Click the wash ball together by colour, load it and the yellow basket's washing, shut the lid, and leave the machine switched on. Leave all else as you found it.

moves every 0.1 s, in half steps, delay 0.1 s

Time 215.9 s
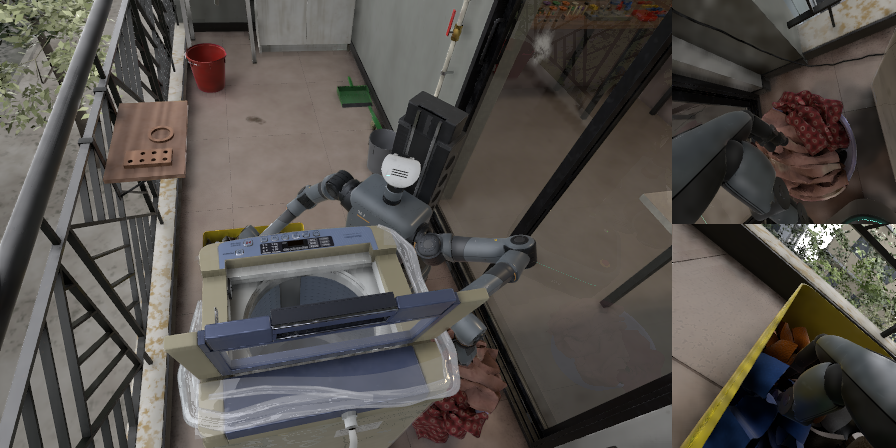C551 R400938535500600500401500484014t525544621i526574629m506575622r485577624e495841564 L613802372479581554437446556090t517508623i528403626m506399625r483399621e666748431

Ri499491499m500493499r501492498
Rm500494499r501492498
R500490500i499491499m500494499r501492498
R500464500t500505498m500494499r501492498
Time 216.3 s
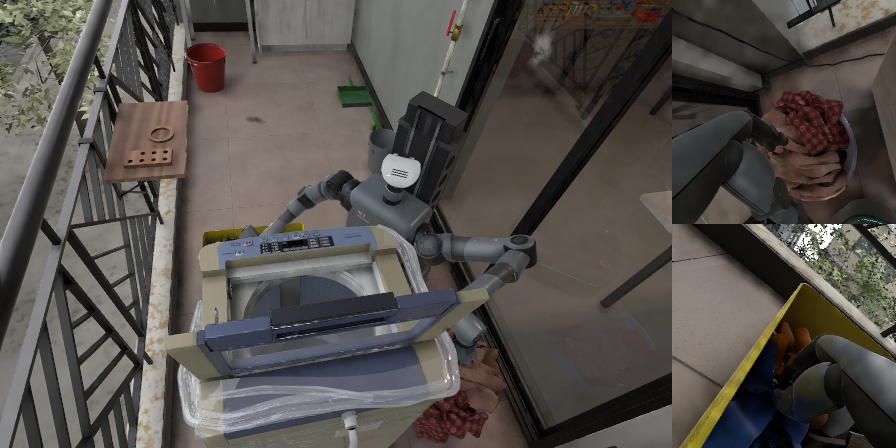C551 R400938535500600500401500484009t525544622i526572629m506569622r485569622e494841564 L613802372479581554437446556090t517508623i528403626m506399625r483399621e666748431

R501438502i499491499m500494499r501492498
R500422500m500493498r501492497
R499414498i499491499m500493498r501492497e498452556
R499412498500500500500m500493498r501492497e495450551
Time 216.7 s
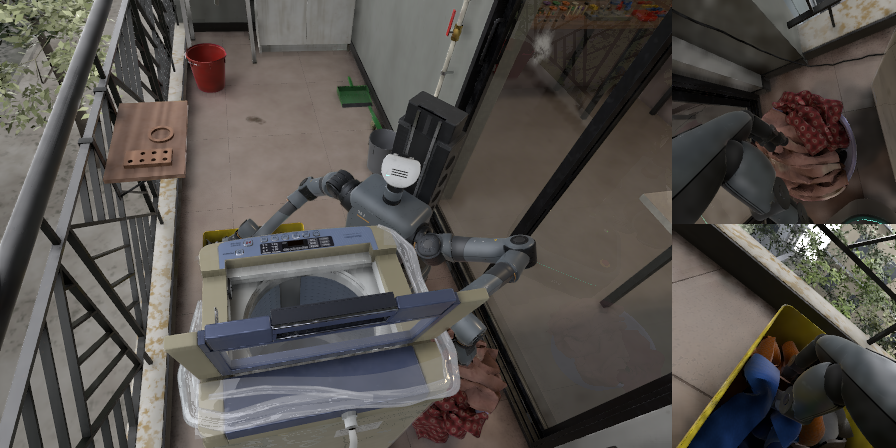C551 R400922535500600500401500485007t525542622i526570629m506563621r486558619e496833576 L613802372479581554437447556090t517508623i528403626m506399625r483399621e666748431

R499414496502500501500i499492499m500493497r501493497e497454542
R496414493505502503500i499494499m500493497r501493497e494458533
R493410489507502504500m500493497r501493497
R490404486510504506500m500493497r501494497
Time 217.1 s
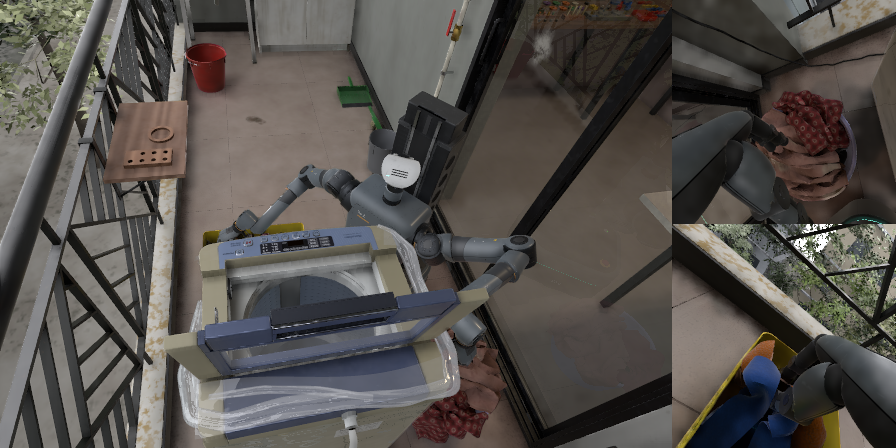C551 R399902534497600504401498486007t525541623i525569628m506560621r487551616e495824584 L613802372479581554437447556090t517508623i528403626m506399625r483399621e666748431

R487400481512504507500i499492499m500493497r500495498
R486400479515504508500m500493497
R486398477517504510500
R486400477517506510500i500495500m500493497e468466498
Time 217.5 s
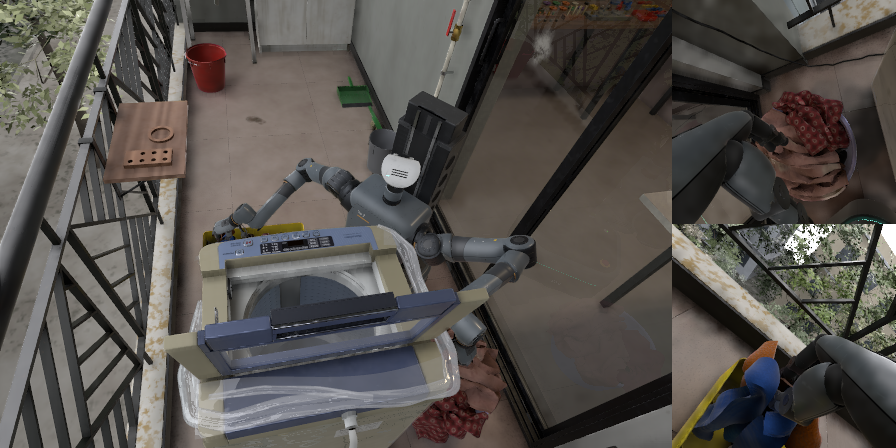C551 R397883531492599513401494488006t525540623i525568629m506558620r487548615e492819586 L613802372479581554437447556090t517508623i528403626m506399625r483399621e666748431

R483400476517506510500e463464493
R483400476517504510500i500497500e462466489
R486402477517504510500i500499500m500493496e463466487
R486400477517506510500i500498500e462466483
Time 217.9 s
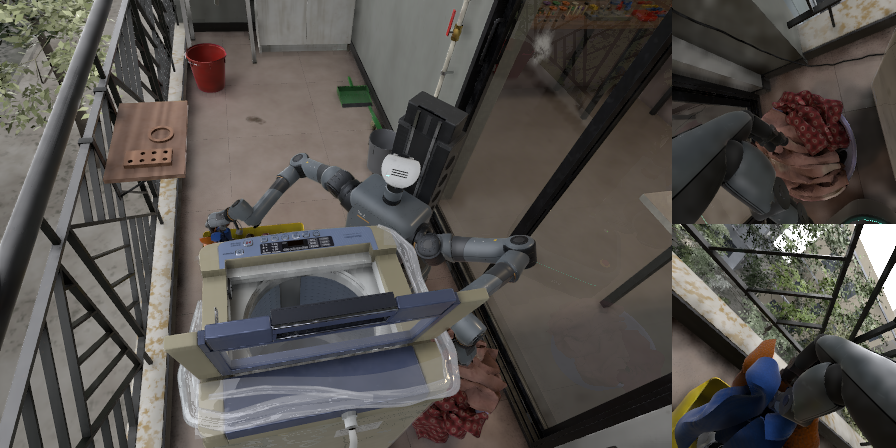C551 R393861526485596526401487490006t525540623i525569629m506557620r487547615e485811585 L613802372479581554437447556090t517508623i528403626m506399625r483399621e666748431

R486410479515504509500i500496500m500493496e464468481
R489428482512502507500e471472485
R493454489509502504500
R497480495i500495499m500493496
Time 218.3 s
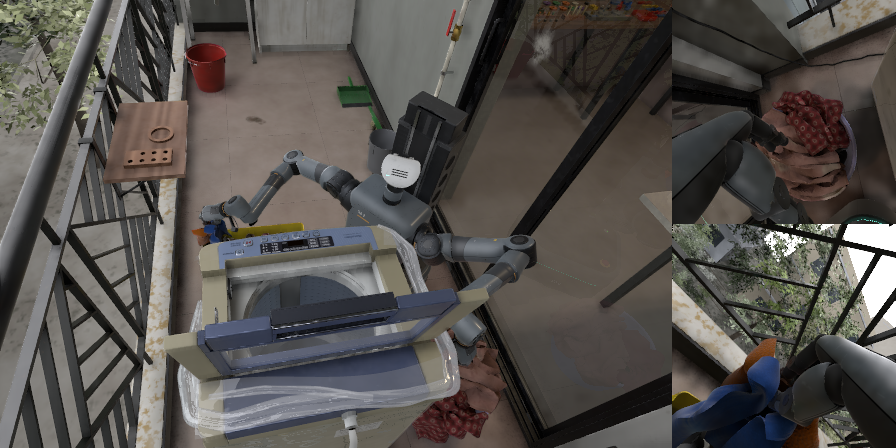C551 R390843522480591536402482492006t525540623i525569629m506557620r487547615e478804581 L613802372479581554437447556090t517508623i528403626m506399625r483399621e666748431

Ri499494499
Ri499493499
Ri499491498
hold
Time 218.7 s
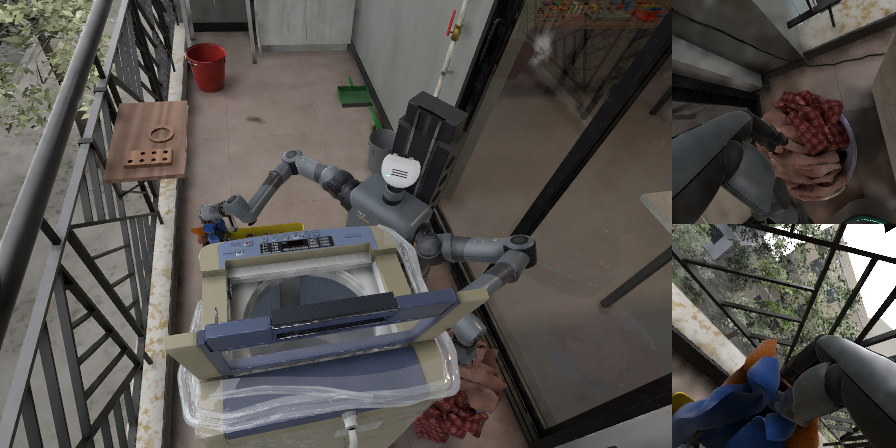C551 R390841521480591537402482492006t525540623i525568628m506557620r487547615e476803580 L613802372479581554437446556090t517508623i528403626m506399625r483399621e666748431

Ri499492499
Ri499491498m500493496
hold
Ri499494499
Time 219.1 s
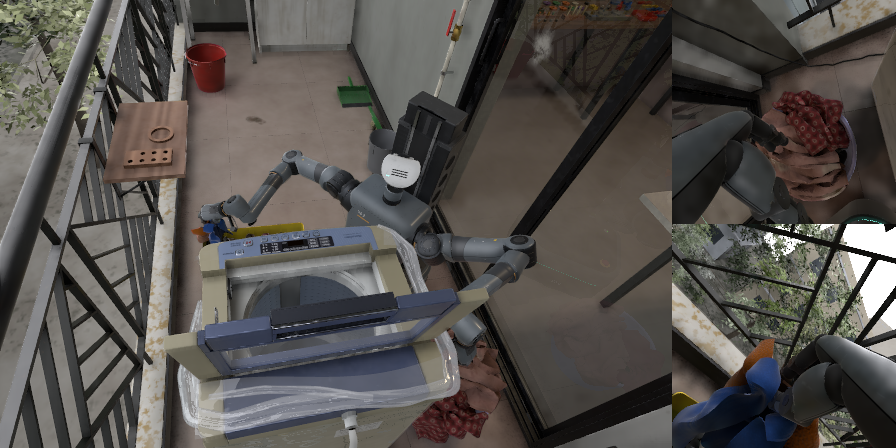C551 R390842521480591537402482492005t525539623i525567628m506556620r487547615e477803580 L613802372479581554437446556090t517508623i528403626m506399625r483399621e666748431

Ri499491498m500493496
Ri499491498
Ri499492498
Ri499491498
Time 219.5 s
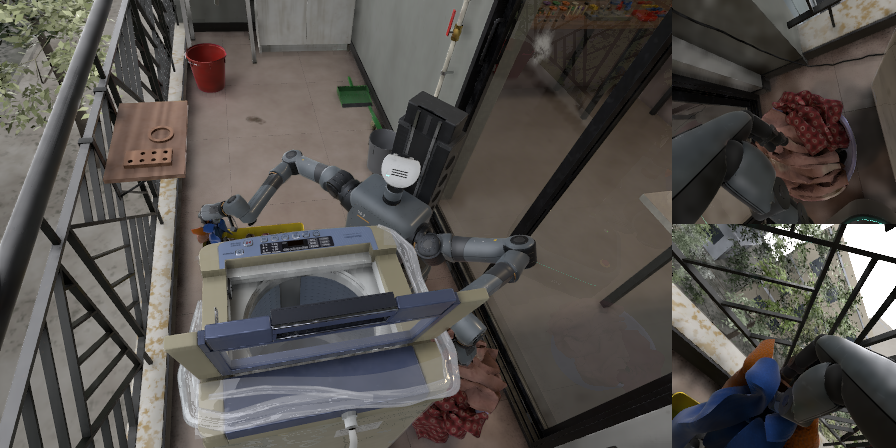C551 R390842521480591537402482492005t525539623i525566628m506556620r487547615e477803580 L613802372479581554437446556090t517508623i528403626m506399625r483399621e666748431

hold
hold
hold
hold
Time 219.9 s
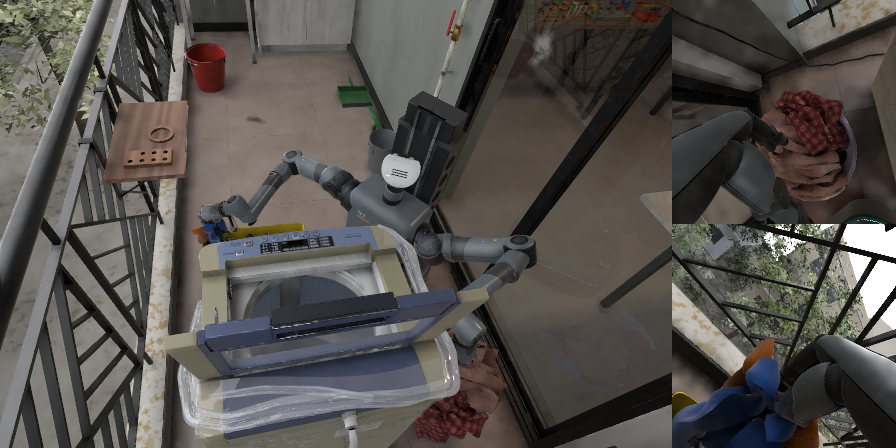C551 R390842521480591537402482492005t525539623i525566628m506556620r487547615e477803580 L613802372479581554437446556090t517508623i528403626m506399625r483399621e666748431

hold
R509482479494498502500
R518462458490494503500
R524446442488490503500
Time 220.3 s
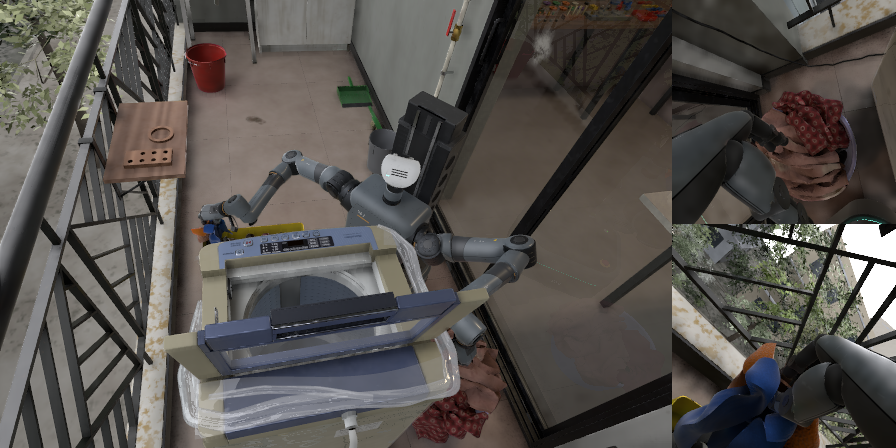C551 R392838517479592533402481490005t525539623i525566628m506556620r487547615e476804580 L613802372479581554437447556090t517508623i528403626m506399625r483399621e666748431

R527436431485486504500
R530432426482486503500e484492486
R531434423482486503500m500493496e481488482
R529434424484486502500
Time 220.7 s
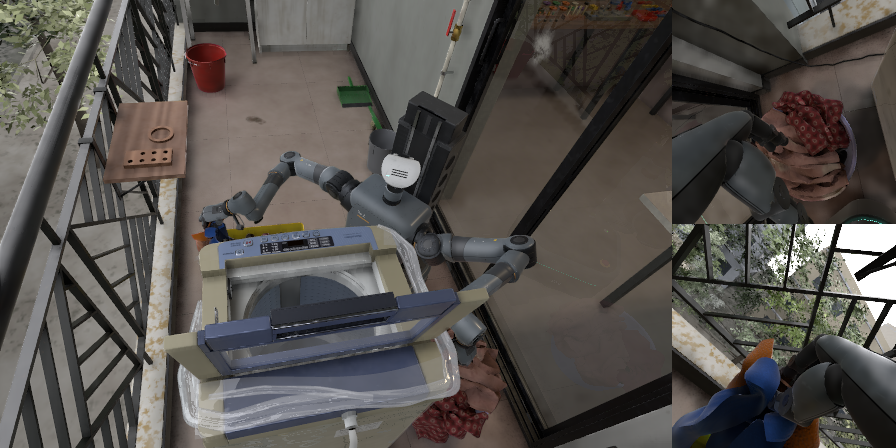C551 R398824500474595519404477483005t526539623i525566628m506555620r487547615e473802576 L613802372479581554437447556090t517508623i528403626m506399625r483399621e666748431

R530434426484486502500
R532432425482486503500
R530434426482486503500m500493496
R528434426482486503500e473480468
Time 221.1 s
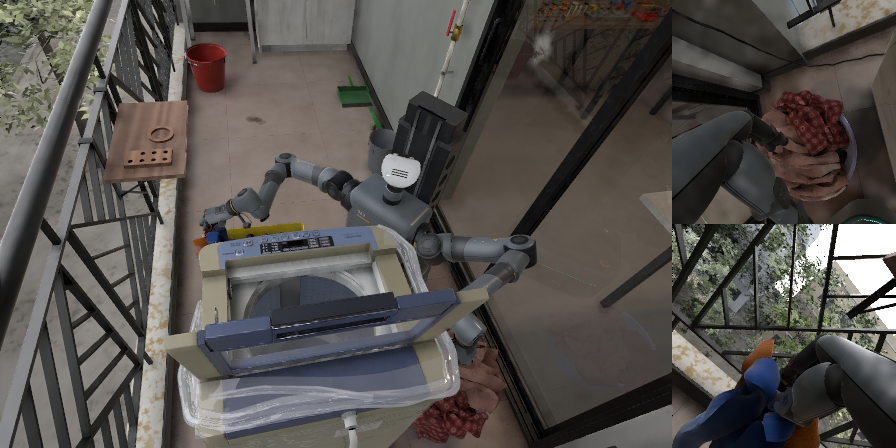C551 R404809483471596504407473476004t526539623i525566628m506555620r487547615e467800570 L613802372479581554437447556090t517508623i528403626m506399625r483399621e666747431

R530434426482486503500e476480471
R532432427482486503500e474478465
R531430432482484503500
R532426435482484503500m500493496
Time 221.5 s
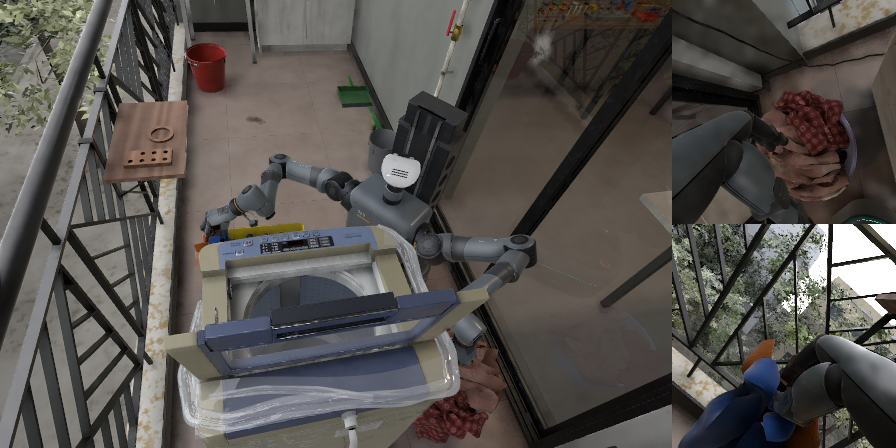C551 R411795467470595488410467470004t526539623i525565628m506554619r487547615e461795562 L613802372479581554437447556090t517508623i528403626m506399625r483399621e666748431

R533420439482486503500
R536418447482486501500
R537416453482484501500
R539412459484484500500
